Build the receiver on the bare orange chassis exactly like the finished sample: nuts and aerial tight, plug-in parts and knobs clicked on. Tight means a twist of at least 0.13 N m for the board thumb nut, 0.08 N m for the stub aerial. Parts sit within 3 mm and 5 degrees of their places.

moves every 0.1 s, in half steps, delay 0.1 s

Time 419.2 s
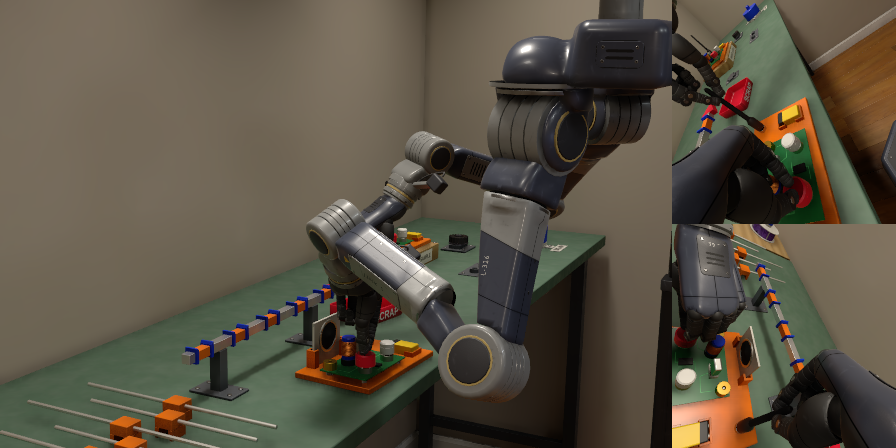C511 R515595647500600500405500469000t512537624i516555626m506545570r491542562l478540557e598567702 L513613605500600501470501404000t515463624i516445625m507456574r490459566l478461560e547594529

Rt504495500i500505500 Li498489503
Rt500497499i502503499 Li498489503
Rt494499500i505501500 Lt501508502
Rt491503500i508498500 Li498488503
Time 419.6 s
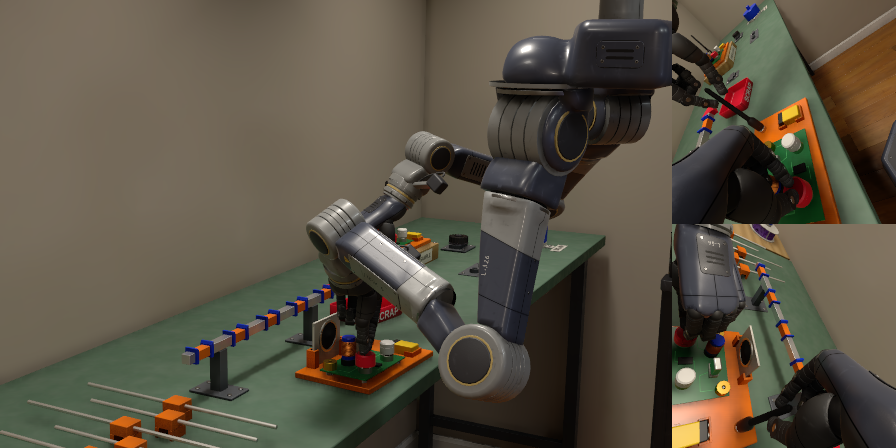C511 R515595648500600500405500469004t514533624i518559625m506545570r491542562l478540557e598567702 L513613605500600501470501404000t515463624i516445625m507456574r490459566l478461560e547594529

Rt491505500i508496500 Lt501507502
Rt496507499i504494499 Li498487503
Rt504510499i498489498 Li498486503
Rt512514497i495484495
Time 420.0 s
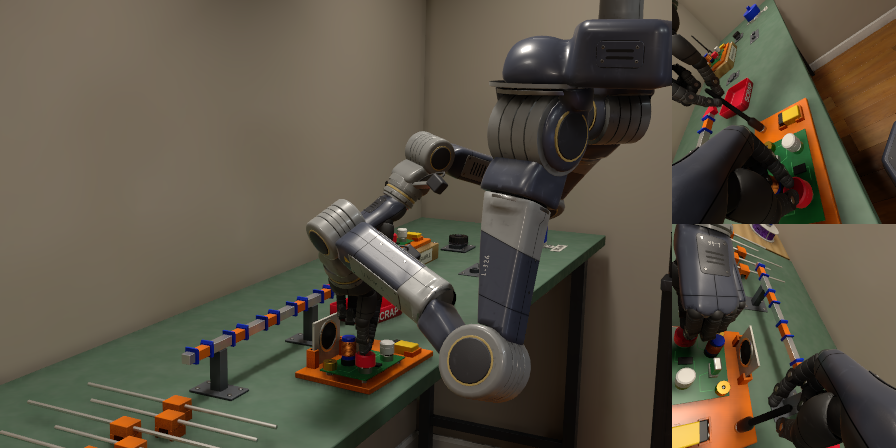C511 R515595647500600500405500469000t507540624i524553625m506545570r491542562l478540557e598567702 L513612605500600501470501404000t515463624i516446625m507456574r490459566l478461560e547594529

Rt513515496i495484494 Lt501506502
Rt514509498i496490496 Li497485502
Rt514510497
Rt515511496i499490496 Li497484502
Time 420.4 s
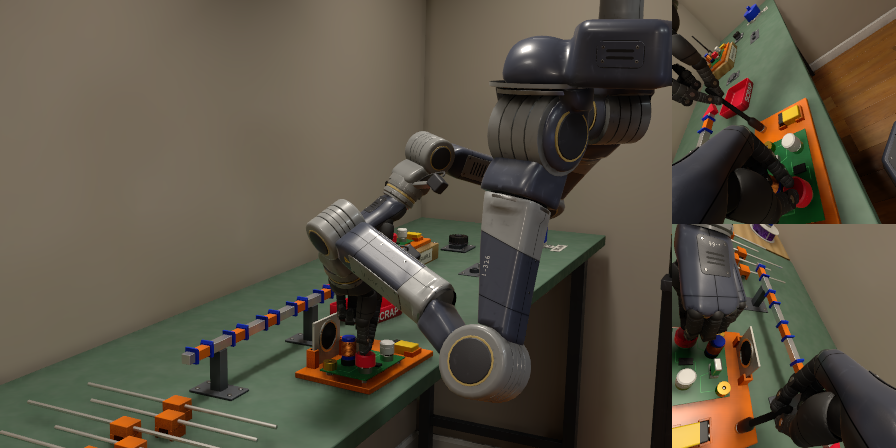C511 R515595647500600500405500469000t509539624i520552626m506545570r491542562l478540557e598567702 L513612605500600501471501404000t515462624i516444625m507456574r490459566l478461560e547594529

Rt514514495i500489495
Rt513515494i500487494
Rt511516494i499485494 Li498486503
Rt510517493i498484493 Lt502508502
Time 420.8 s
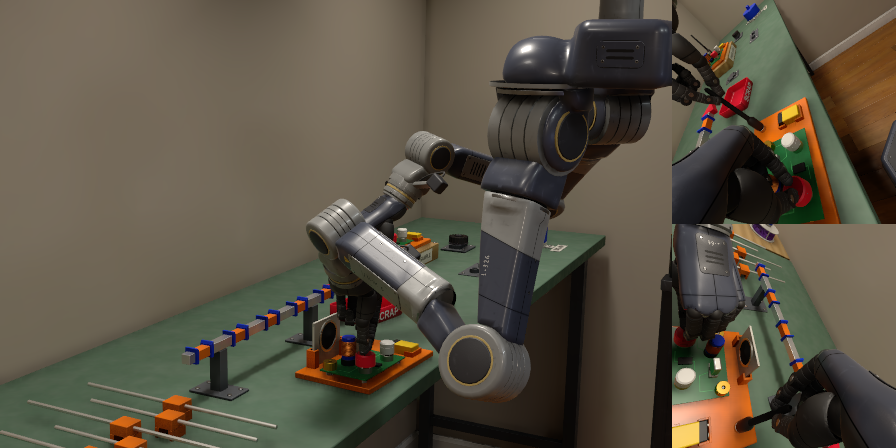C511 R515595648500600500405500469000t512538624i521553626m506545570r491542562l478540557e598567702 L513613605500600501470501404000t515461624i516443625m507456574r490459566l478461560e547594529

hold
Ri501484493
Rt500498500i502502500
Rt498496500i502505500 Lt501509502
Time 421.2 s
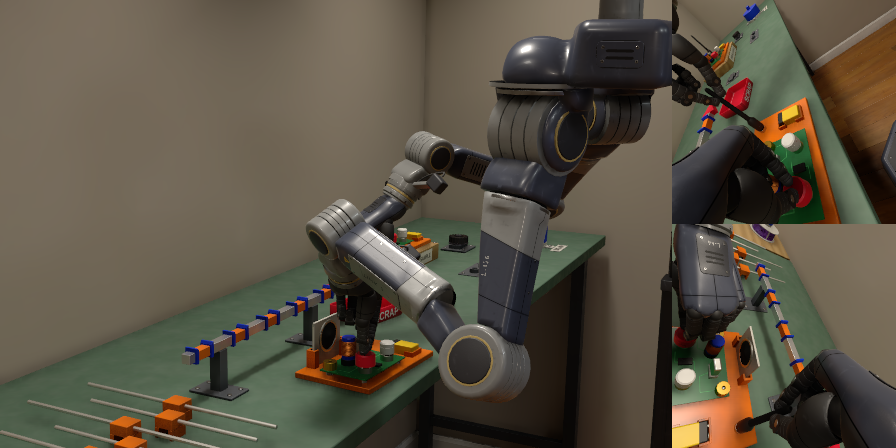C511 R515595647500600500405500469000t514537624i517555626m506545570r491542562l478540557e598567702 L513612605500600501470501404000t515462624i516444625m507456574r490459566l478461560e547594529

Ri502504500
Rt496498500i504502500
Rt494501500i506498500
Rt493504500i507496500
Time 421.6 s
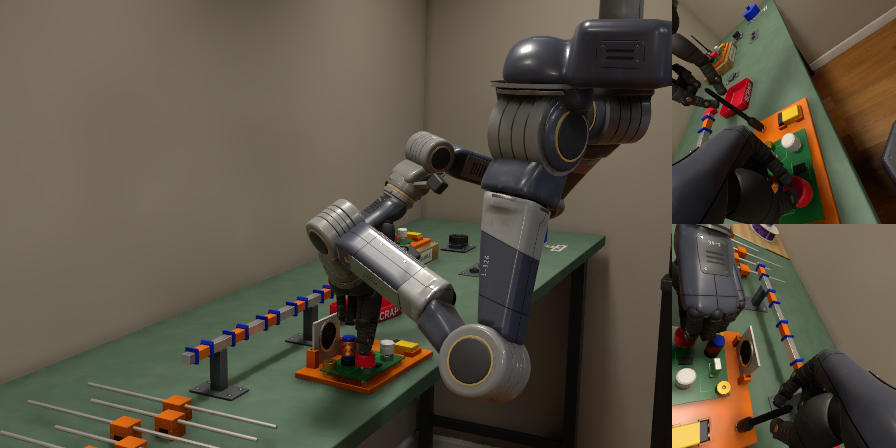C511 R515595647500600500405500469003t510534624i522558626m506545570r491542562l478540557e598567702 L513612605500600501470501404000t515462624i516444625m507456574r490459566l478461560e547594529

Rt496505499i504495499
Rt502509499i499492498
Rt510513497i495487495
Rt513515496i494484494
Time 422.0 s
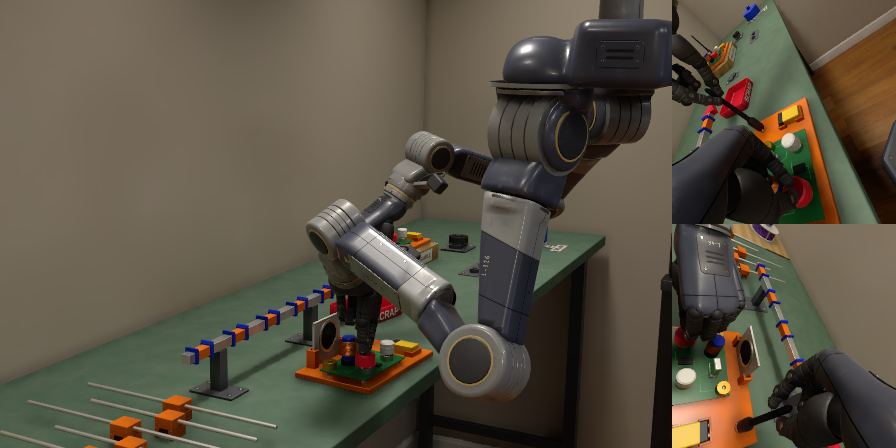C511 R515595647500600500405500469000t508540624i524551625m506545570r491542562l478540557e598567702 L513612605500600501470501404000t515462624i516444625m507456574r490459566l478461560e547594529

Rt514509498i496490497
Rt514509498i498491498
Ri501493498
Ri500491497
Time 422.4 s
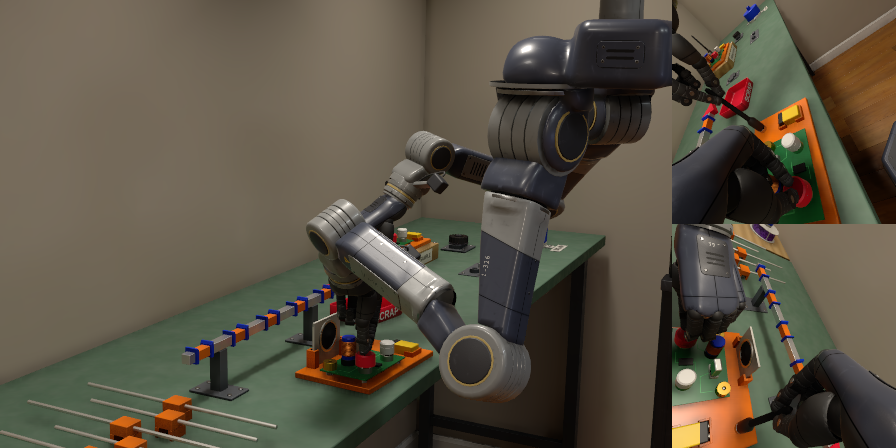C511 R515594647500600500405500469000t512538625i520553626m506545570r491542562l478540557e598567702 L513612605500600501470501404000t515462624i516444625m507456574r490459566l478461560e547594529

Ri499490496
hold
Ri499490496
Rt511513496
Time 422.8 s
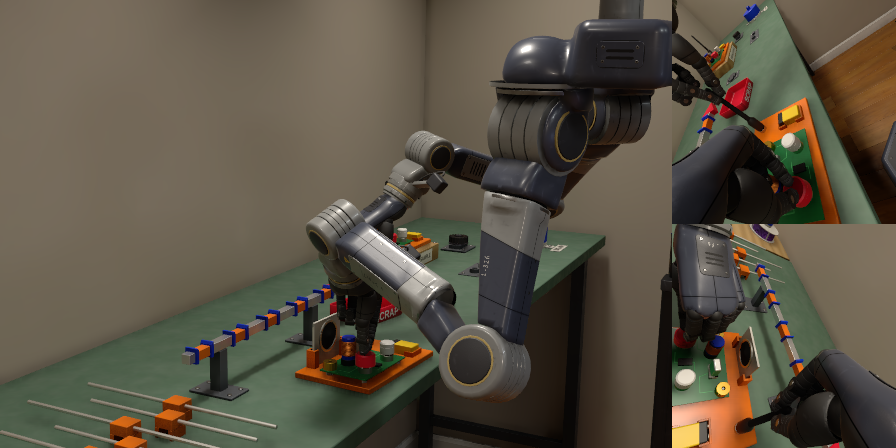C511 R515594647500600500405500469000t512537625i521552626m506545570r491542562l478540557e598567702 L513612605500600501470501404000t515462624i516444625m507456574r490459566l478461560e547594529

Ri500491496
Rt507516495i500488495 Lt501509502i497485503
Rt500508497i501496497
Rt494501499i503503500
Rt494499499i503505500
Rt498497500i501505500 Li497484503
Rt504496500i497505500 Li497483503
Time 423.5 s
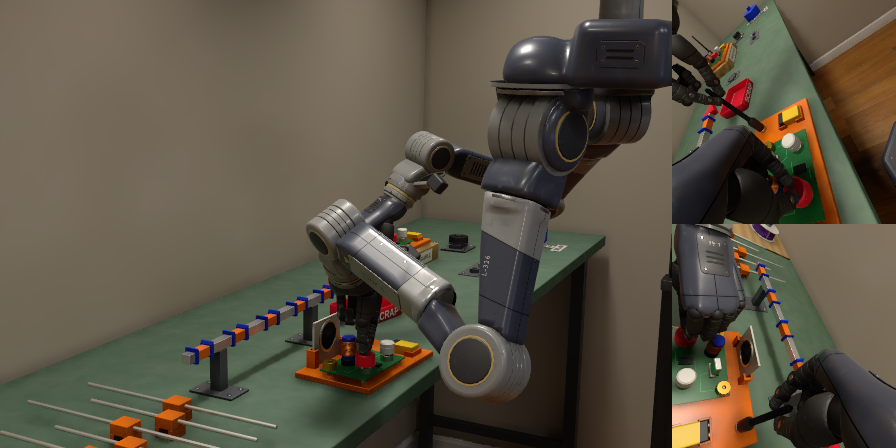C511 R515595647500600501405500469000t507537624i524555626m506545570r491542562l478540557e598567702 L513612605500600501470501404000t515463624i516445626m507456574r490459566l478461560e547594529

Rt507496500i493504500
Rt501500500i499500500
Rt499501500i501500500m500500501r500500501l500500501
Rt502500500i498501500m500499504r500499503l500499502 Li497482503
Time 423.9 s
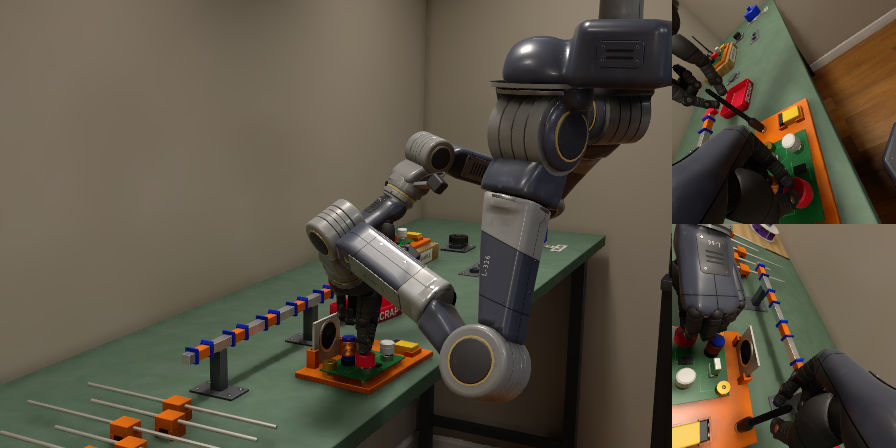C511 R515595647500600500405500469003t511534624i520558626m506545570r491542562l478540557e598567702 L513612605500600502470501404000t515463624i516445626m507456574r490459566l478461560e547594529

Rt505499500i496503500l500499503 Li497481502
Rt504506500i495496500m500499503r499499503 Lt501508502i497481502
Rt502506500i498495500 Li497480502
Ri500494500m500500501 Li497477502
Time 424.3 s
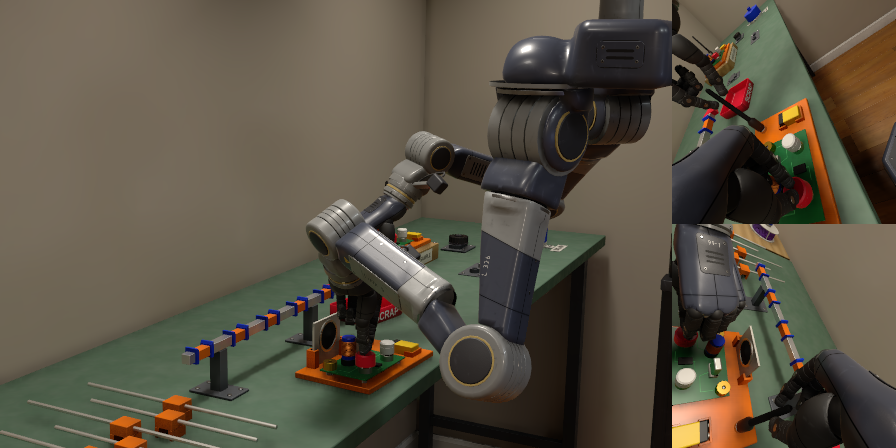C511 R515595647500600500405500469000t514536625i516558626m506544574r490541566l478539560e598567702 L513612605500600502470501404000t515462624i516446626m507456574r490459566l478461560e547594529

Rt501502499i501495499 Li497476501
Rt501509497i501491497m500500499r500500499l501500499 Li497476501
Rt502516495i502485494m500500497r500500497l501500497 Li497479500
Rt502517494i503484494 Li497481499
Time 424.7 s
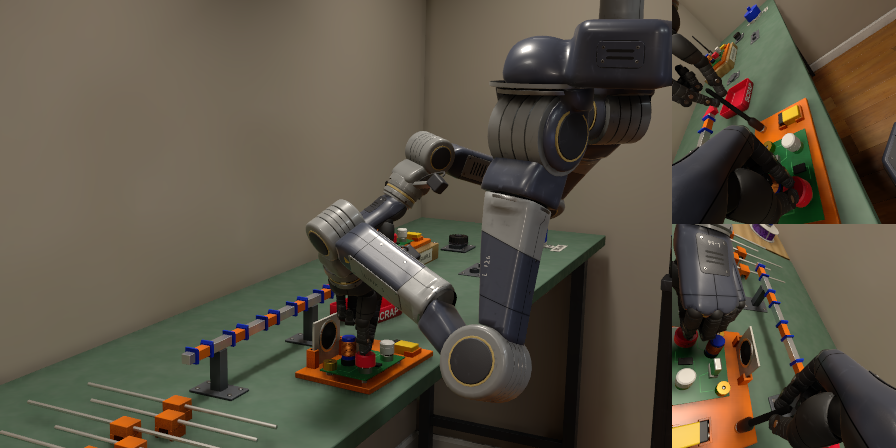C511 R515595647500600500405500469000t515537625i516556626m506544574r490540566l479539559e598567702 L513612605500600502470502404000t515462624i516446626m507456574r490459566l478461560e547594529

Rt502511496i502490496m500500497r500500497 Li498483499
Rt501509497i501492497m500500497r500500497l501500497 Li499496500
Rm500500497 Lt502507502i502511500
Rm500500497r500500497 Li502513500
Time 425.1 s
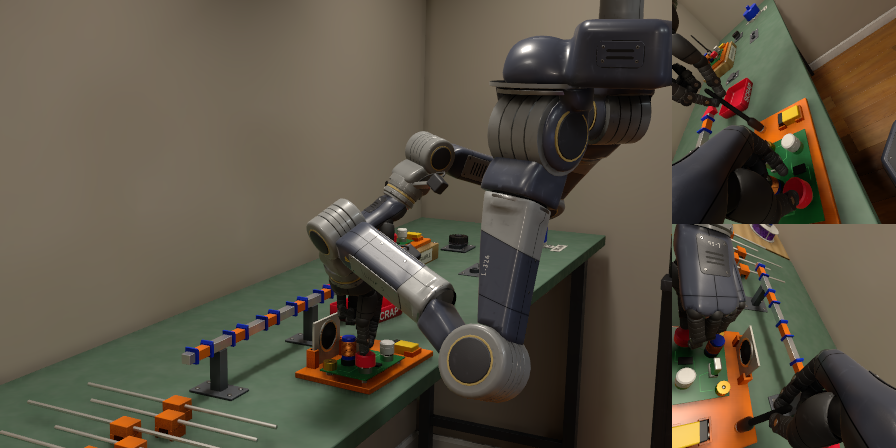C511 R515595648500600500405500469000t515538624i516556626m506544570r490540562l479539556e598567702 L513612605500600500470500404005t515464624i514430626m507456574r490459566l478461560e547593529

Rm500500497r500501497l500500498 Lt502506502i502511500
Li500505500
Rm500500497r500501498l500501498 Li500503500
Lt502505501i500503499
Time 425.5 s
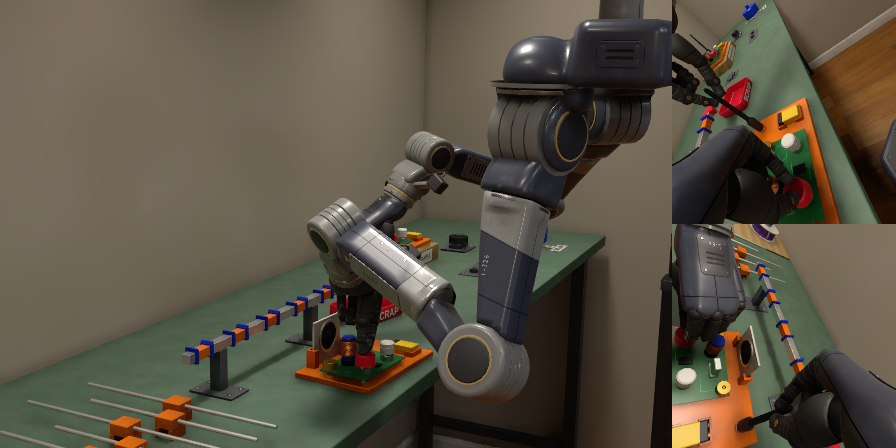C511 R515595647500600500405500469000t515537624i516556626m506544566r490541559l479540553e598567702 L513612605499600500470500405000t515464625i516442626m507457574r490459566l478461560e547593529

Rm500501498r500501498
Lt502504501i500503498
Rr500501499l500501499 Li500504499
Lt502503502
Lt503502502
Li501505498
hold
Lt503502501
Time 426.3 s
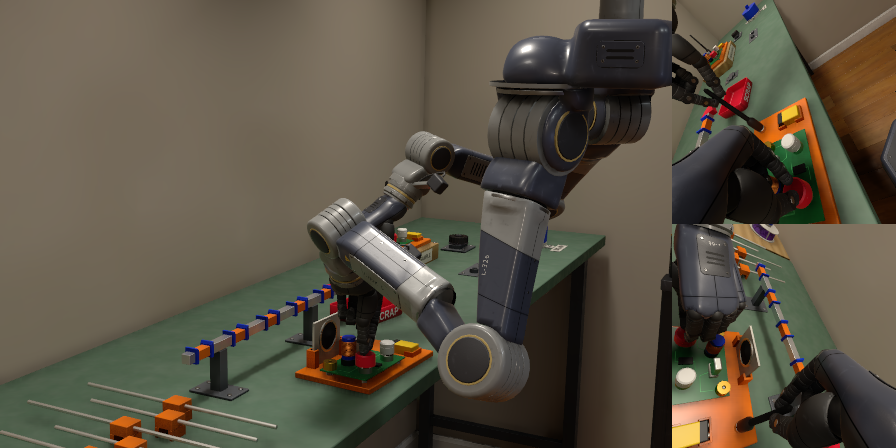C511 R515595647500600500405500469000t515537624i516556626m507545564r490542557l478541552e598567702 L513612605499600500470500405000t515463625i516442626m507456574r490459566l478461560e547593529

Rt502515495i502485495m500500501r500500501l500500501
Rt500500499i500500499m500500502r500500502 Li500499501
Rt500495500i501505500m500500503r500499502l500499502 Li499497501
Rt497496500i503505500m500500503r500499502
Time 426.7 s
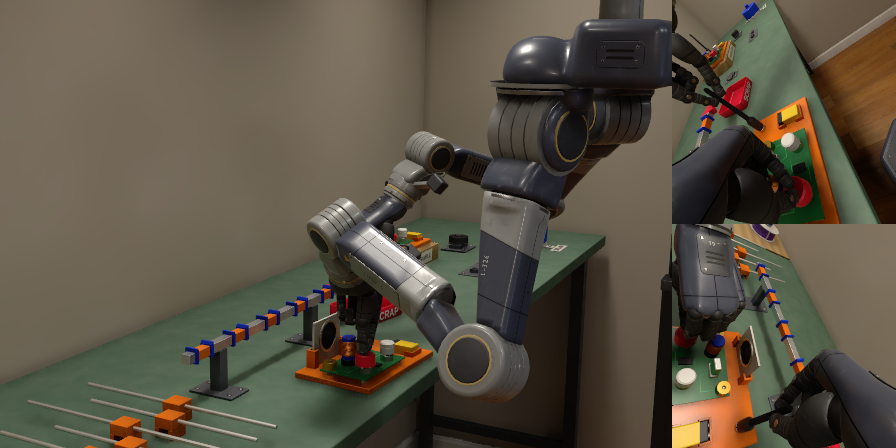C511 R515595647500600500405500469000t515536624i516556626m507545566r490542558l478541553e598567702 L513612605499600500470500404000t515462624i517446625m507456574r490459566l478461560e547593529

Rt493499500i506502500r500499502l501499502 Lt502504501
Rt490503500i508497500m500500502r500500502
Rt492505500i508495500r500500502l501500502 Li500498501
Rt499507500i503493500m500500502 Lt502504501
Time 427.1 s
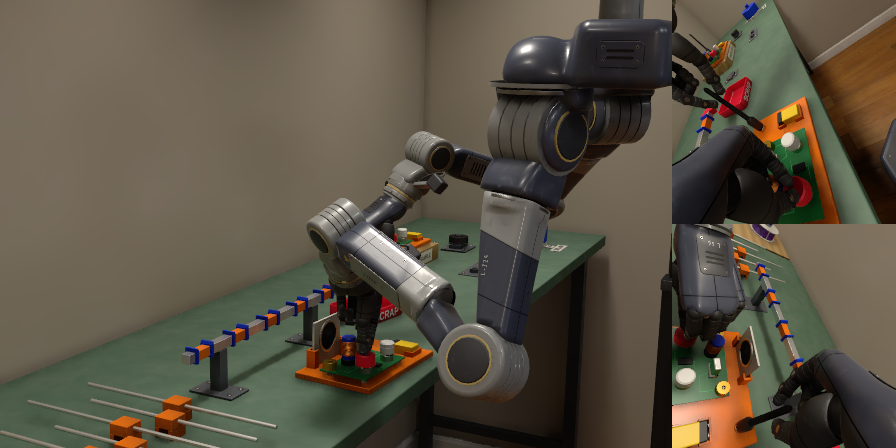C511 R515595647500600500405500469002t507535625i523558626m507545568r490541561l479540555e598567702 L513613605499600500470500404000t515462624i516445625m507456574r490459566l478461560e547593529

Rt507512499i497489498r500500501
Rt513515497i494484495r500500501 Lt502504501i499497501
Rt515510498i495489496l500500501 Li499496501
Rm500500501r500500501
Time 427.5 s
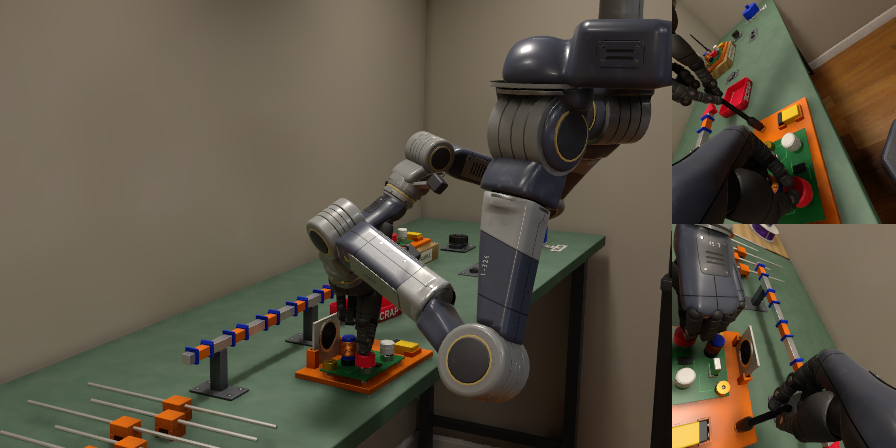C511 R515595648500600500405500469000t508542624i523551626m506545570r490541562l479540556e598567702 L513613605499600500470500404000t515463624i516446625m507456574r490459566l478461560e547593529

Rt514509497 Li499495501
Rt512511496i498490495 Li499495502
Rt511513495i498488495 Li499494502
Rt511515494i498487494
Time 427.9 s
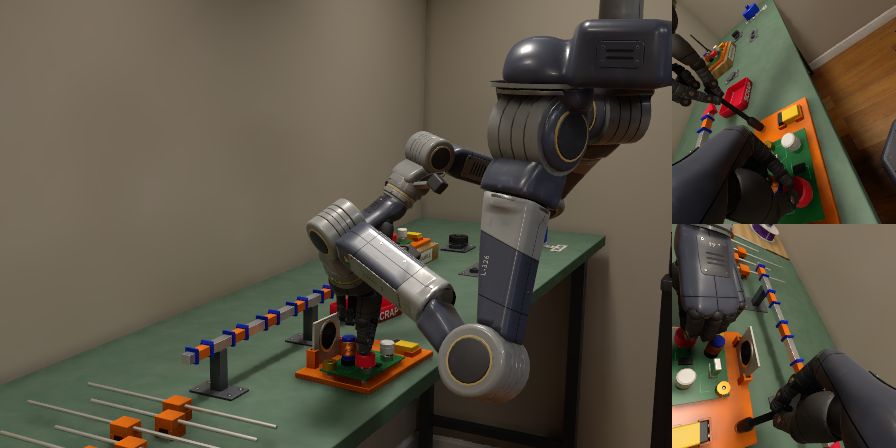C511 R515595647500600500405500469000t511540625i520553626m506545571r490541563l479540557e598567702 L513613605500600501470500404000t515463624i516446625m507456574r490459566l478461560e547593529

Ri499485493
Rt510517493 Li499493502
Rt509519492 Li499492502
Rt501499499i500501500 Lt501503502
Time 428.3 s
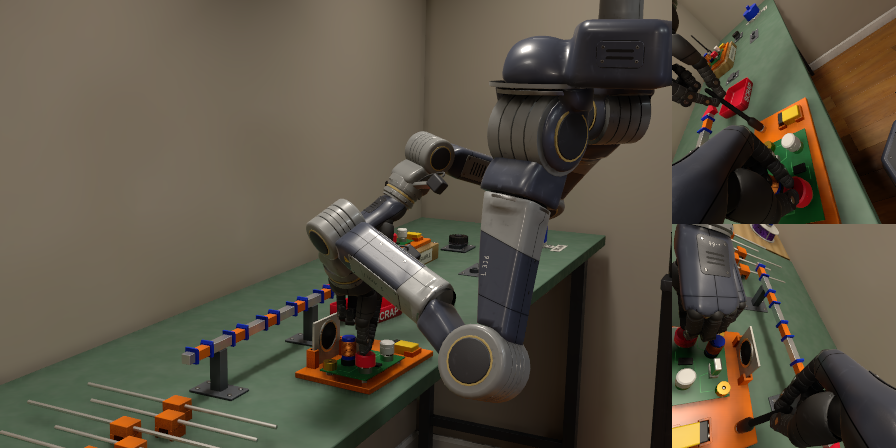C511 R515595647500600500405500469000t515538625i516555626m506545571r490541563l479540557e598567702 L513613605500600501470501404000t515463624i516446625m507456574r490459566l478461560e547594529

Rt500497500i499504500 Li498491502
Rt500495500i500505500r500500501
Rt498497500i501504500 Li498491502
Rt495499500i505502500
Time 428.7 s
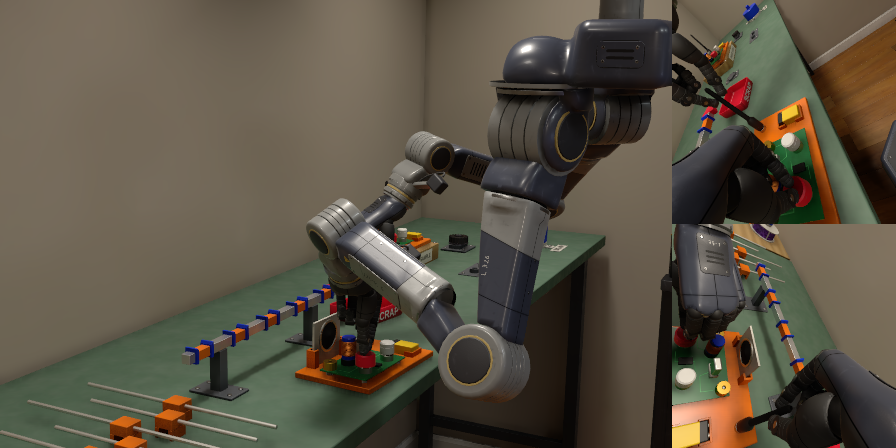C511 R515595647500600501405500469003t515534625i516559626m507545571r490541563l479540557e598567702 L513612605500600501470500404000t515461625i516445625m507456574r490459566l478461560e547593529

Rt491503500i508498500
Rt490505500i509495500 Lt501505501i498491502
Rt494506500i505494500
Rt503510499i499491498 Li498490502
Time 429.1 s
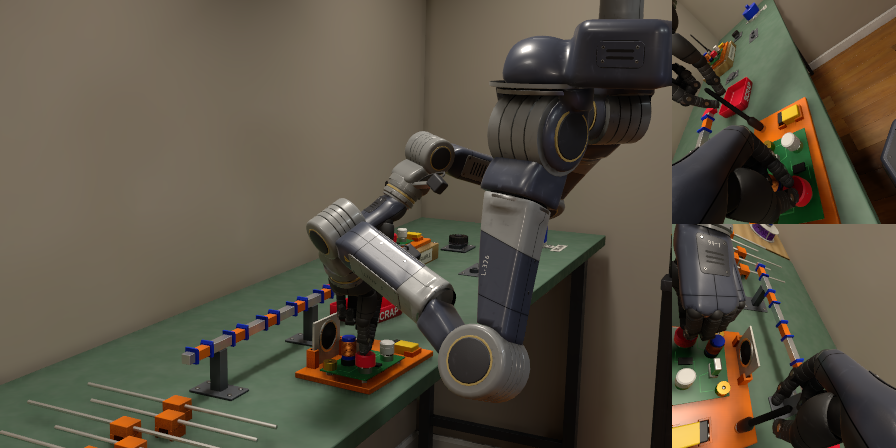C511 R515595647500600500405500469000t505536625i525557626m507545571r490541564l479540557e598567702 L513612605500600500470500404000t515462625i516445625m507456574r490459566l478461560e547593529

Rt512514497i495485495 Lt501505501
Rt515516496i495484494 Lt501505501
Rt515509498i497491497 Li498489502
Rt514509497i497491496 Lt501505501
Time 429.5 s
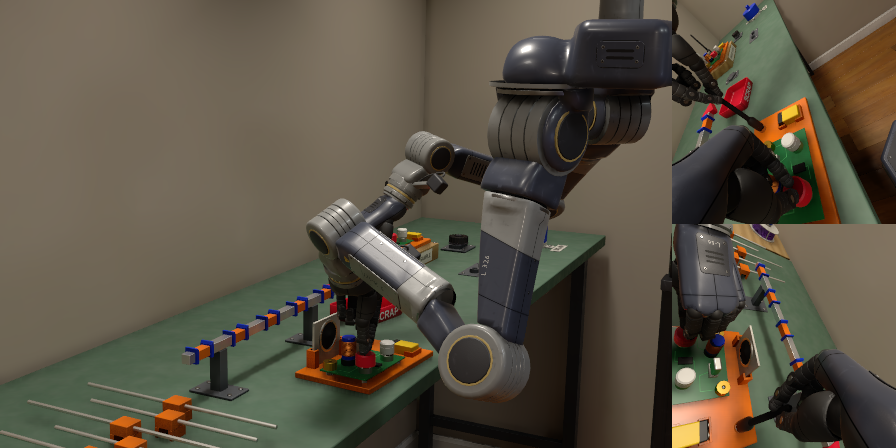C511 R515595648500600500405500469000t508542625i523551625m507545571r490541564l479540557e598567702 L513613605500600501470501404000t515462624i516445625m507456574r490459566l478461560e547594529

Rt514511496i497489495
Rt513513495i497488494 Li498488502
Rt513515494i497487494 Lt501505502
Rt513516494i498486494
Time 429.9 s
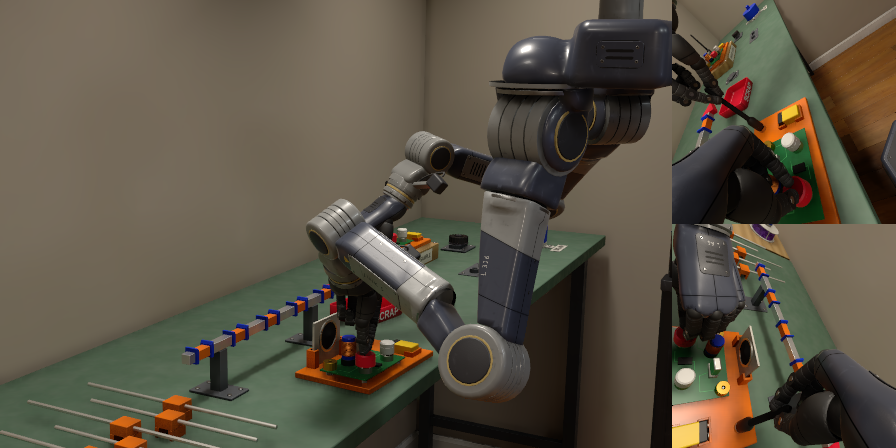C511 R515595647500600500405500469000t509540624i521552625m507545571r490541564l479540557e598567702 L513613605500600501470501404000t515462624i516445625m507456574r490459566l478461560e547594529

Ri499485494
Rt512518493 Lt501506502i498489503
Ri499484493
Rt506497500i497504500
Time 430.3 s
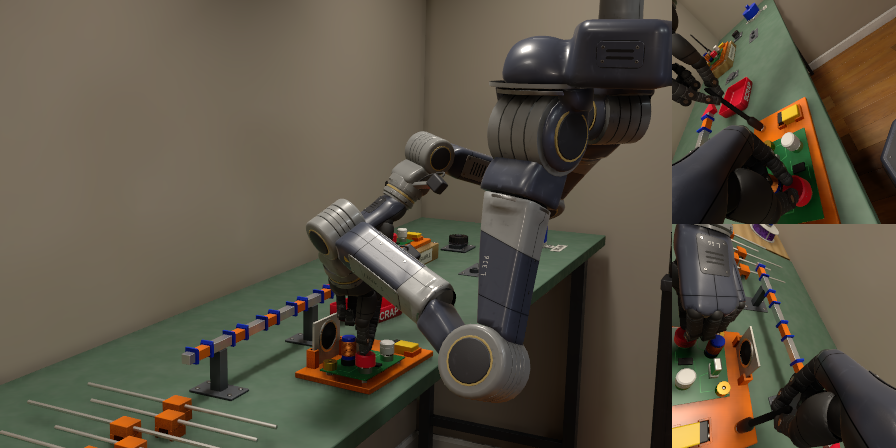C511 R515595647500600500405500469000t509539624i518553626m507545571r490541564l479540557e598567702 L513613605500600501470500404000t515462624i516443625m507456574r490459566l478461560e547594529

Rt506494500i496507500 Lt501506502
Ri494508500
Rt499497500i501504500
Rt493501500i507500500
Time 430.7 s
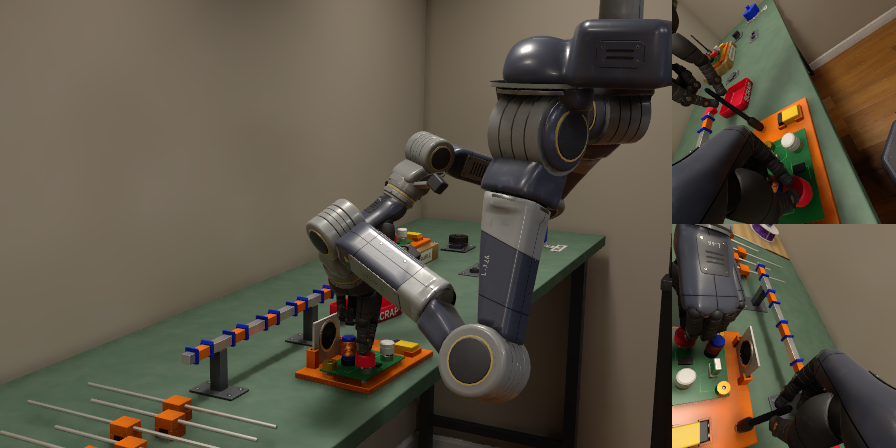C511 R515595647500600500405500469004t515534624i516559626m507545571r490541564l479540557e598567702 L513612605500600501470501404000t515462624i516444625m507456574r490459566l478461560e547594529

Rt490504500i509496500
Rt492506500i507494500 Lt501507502
Rt499508500i501492499
Rt508513499i496488497
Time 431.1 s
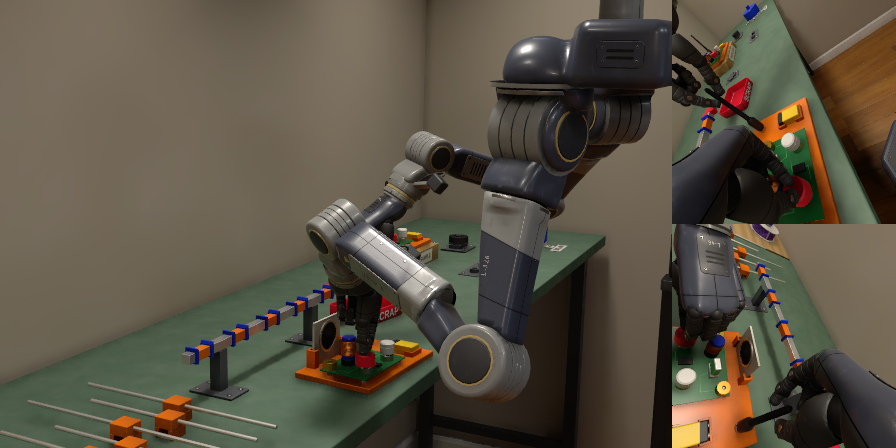C511 R515595647500600500405500469000t505537624i526556626m507545571r490541564l479540557e598567702 L513612605500600501470501404000t515462624i516443625m507456574r490459566l478461560e547594529

Rt514516497i495484495
Rt515509498i496490497
Rt515509497i497491496
Rt514510497i497490495
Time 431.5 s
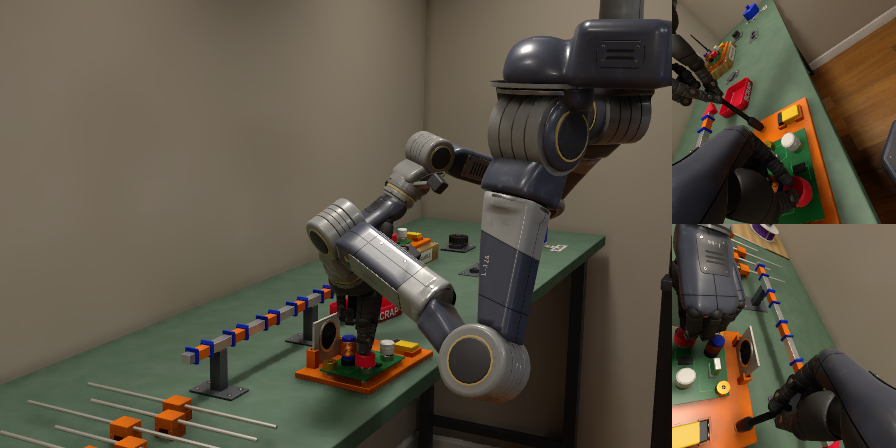C511 R515595648500600500405500469000t509541625i522551626m507545571r490541564l479540557e598567702 L513612605500600501470500404000t515462624i516443625m507456574r490459566l478461560e547593529

Rt513513496 Lt500508501
Rt512515494i497487494 Li498490503
Rt512516494i497486494
Rt511517493i498485493
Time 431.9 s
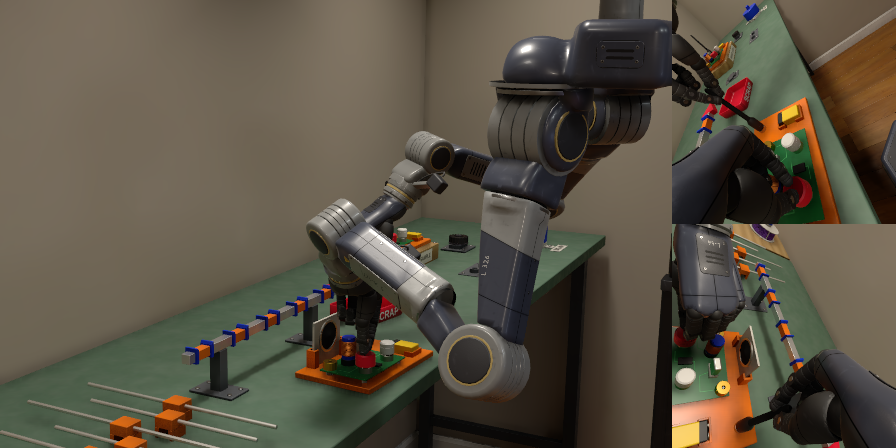C511 R515595647500600500405500469000t510539625i519554626m507545571r490541564l479540557e598567702 L513612605500600501470501404000t515464624i516446626m507456574r490459566l478461560e547594529

Ri502484494 Li498486502
Rt509520492 Lt500505501
Rt503500500i500502500 Li498485502
Rt503496500i499505500 Li498485502
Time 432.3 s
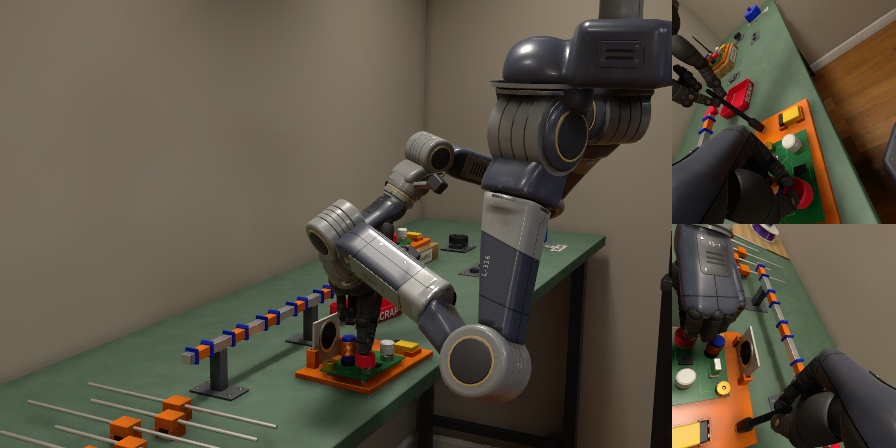C511 R515595647500600500405500469000t513538625i517555626m507545571r490541564l479540557e598567702 L513613605500600502471501404000t515464624i516445625m507456574r490459566l478461560e547594529

Rt503495500i499506500 Lt501504502
Rt499497500i501504500
Rt494499500i506501500 Li498486503
Rt490503500i509497500
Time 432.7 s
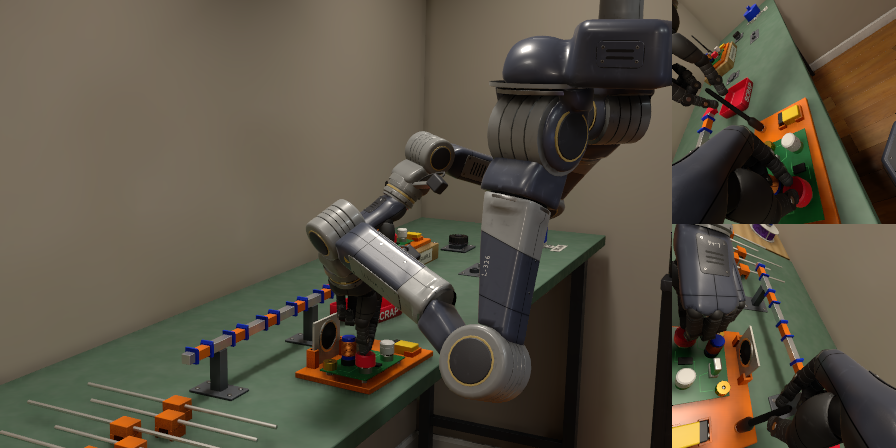C511 R515595647500600500405500469005t514533625i517560626m507545571r490541564l479540557e598567702 L513613605500600501471501404000t515462624i516443625m507456574r490459566l478461560e547594529

Rt491506500i509495500
Rt496507499i504493499
Rt505511498i498489497
Rt512515497i494484495 Li498488503
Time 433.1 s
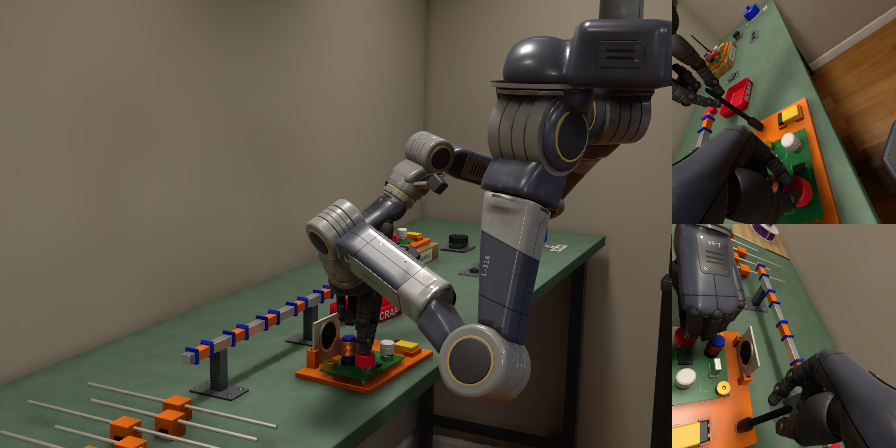C511 R515595647500600500405500469000t505539625i526555626m507545571r490541564l479540557e598567702 L513613605500600501470501404000t515462624i516443625m507456574r490459566l478461560e547594529

Rt513515496i494485494
Rt514509498i496491497
Rt515510497i498492496
Rt516512496
